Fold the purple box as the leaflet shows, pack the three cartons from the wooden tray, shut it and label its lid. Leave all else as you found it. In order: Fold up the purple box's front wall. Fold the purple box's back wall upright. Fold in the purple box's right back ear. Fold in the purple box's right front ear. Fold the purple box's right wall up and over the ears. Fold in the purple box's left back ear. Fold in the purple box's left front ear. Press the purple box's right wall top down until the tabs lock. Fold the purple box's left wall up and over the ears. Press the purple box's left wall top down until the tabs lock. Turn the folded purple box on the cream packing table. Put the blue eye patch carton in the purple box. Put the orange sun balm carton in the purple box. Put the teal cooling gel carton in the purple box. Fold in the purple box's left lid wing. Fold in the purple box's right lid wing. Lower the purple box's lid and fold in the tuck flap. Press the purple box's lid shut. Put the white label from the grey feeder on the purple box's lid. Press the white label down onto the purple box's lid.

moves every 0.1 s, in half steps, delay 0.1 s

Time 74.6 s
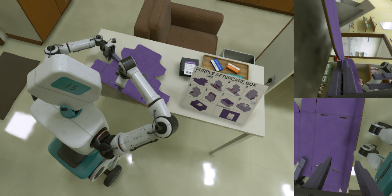C564 R481737385485597519456511411060e528684307 L477764435567513427516401497003e367748445

R564516504497506507500 L499494515526508479500
R567518504497506507500 L498498514526508479500
R567516504497508507500 L497502516527508477500
R566516505497508505500 L498508514527508477500
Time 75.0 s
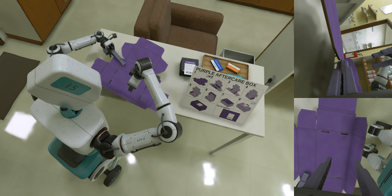C564 R496740386480596517451506413060e534691304 L476764438565517426499403476003e371747445

R566516505497506505500 L497510512526508479500
R564518504497506507500e512520493 L496512513526508479500
R564522506497506507500e510518494 L496514513527506477500
R555530511502504505500 L495516511525506476500
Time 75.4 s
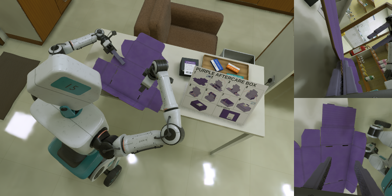C564 R511744387475596516447500415060e537696303 L476767441564522426481412457003e373748445

R547540518505502504500 L494516513525506476500
R542546523505502504500 L495518511528506478500
R540550524506502505500 L495520511529504481500
R538552523509500504500 L494522508529504481500
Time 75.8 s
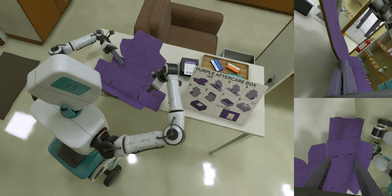C564 R520754392471594520446501416060e540703304 L474770444565525429465426442003e372750445

R538552523507500503500 L496520505530504479500
R537550525506500505500 L498518504533502478500
R537550525506500505500 L498518504533502478500e474500499
R534546521507500503500 L499516502532502480500e474498499
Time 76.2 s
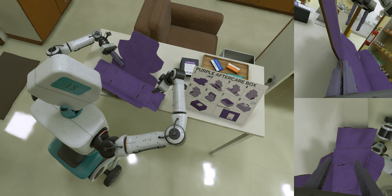C564 R529766397467591525446503416060e542710306 L474774444569531434454448428003e367751445

R528536516505500503500 L500518500532500480500
R515520510504500502500 L498518499530500479500
R505508504 L498518499530500479500
L500518500530500479500
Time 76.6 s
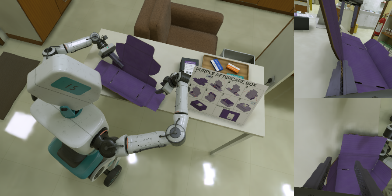C564 R533771399465590527446505416060e543713307 L474778444574535442448473419003e360752443

L500520500532502480500
L500518500528502483500
L498514499520500485500
L498510499513500491500
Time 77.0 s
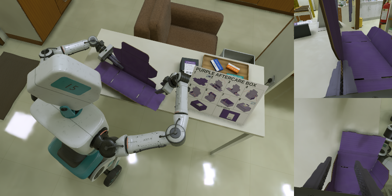C564 R533771399466590527446505416060e543713307 L473782444578536449446497416003e355755442

hold
hold
hold
R489512510504500506500
R473528518509500513500
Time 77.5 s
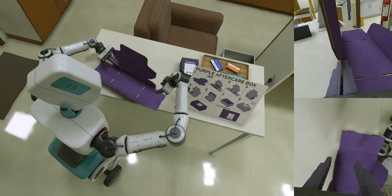C564 R532771399465590528446505416060e543714307 L473783444578537450446499416003e355755442

R460546523514498522500e507532495
R450552525517498524500
R452542508512500508500
R453526486505502489500
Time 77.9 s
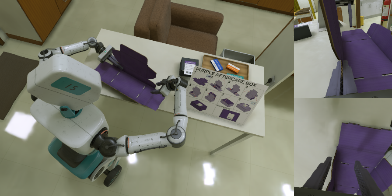C564 R523781404453581536446506416060e545720305 L473783444578537450446499416003e355755442

R445514476501502476500
R438508477498504468500
R434506490497504465500
R431506509497504465500
